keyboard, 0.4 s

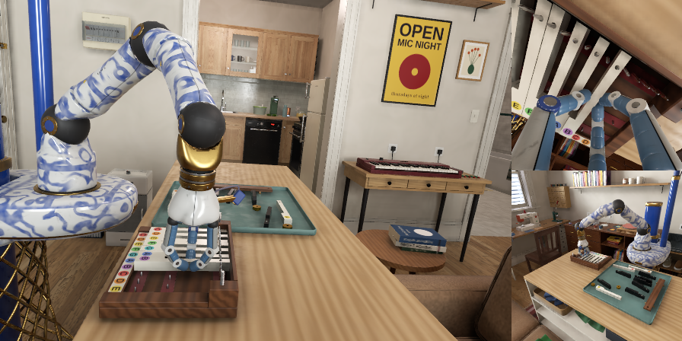R -94 302 557, -5 100 8, 13 9 -99, 10, tips 0 -17 147, 7 7 145, -9 7 145. Base. Camera 1209, 2 22 98, 100 -8 0

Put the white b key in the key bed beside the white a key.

> thumb 0 -8 3 index 5 5 3 middle -3 4 1
